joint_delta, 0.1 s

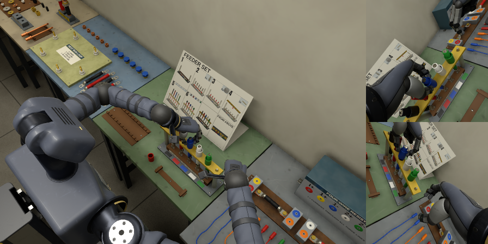R joints 97 72 -105 122 76 -47 20, 480 -240 1002, 0 0 -100, 82 57 0, 50, tips 15 14 124, 24 79 125, 7 79 125, -10 40 66, -21 39 59. L joints 66 22 -70 111 42 -85 55, 500 -24 997, -1 -1 -100, -90 43 1, 21, tips 15 -30 124, 24 -66 125, 6 -65 125, -10 -43 56, -22 -41 51. Torso joints 730. Base. Camera 11 -491 2027, 42 43 -80, 72 -69 0

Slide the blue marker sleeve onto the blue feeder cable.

R500500500500500500500499t500500500i500500500m500500500r500500500l500500499 L492501495498490508500485t500491498i500504499m500505498r499501500l501501501 B500500500
